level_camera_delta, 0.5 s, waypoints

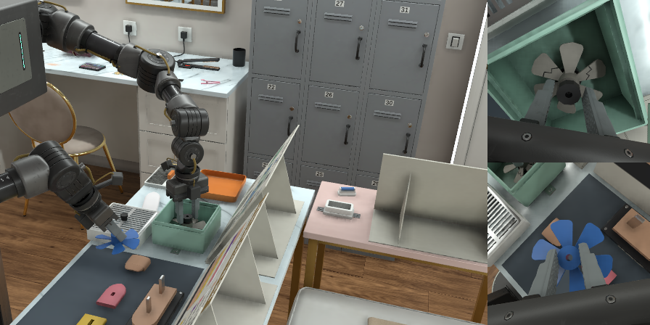R -270 767 1163, 41 85 33, 63 0 -77, 27. L -121 854 1390, 0 100 0, 81 0 58, 38. Camera 917, 2 44 90, 100 -5 0

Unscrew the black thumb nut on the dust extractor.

R500500500500500500473 L500500500500622500500
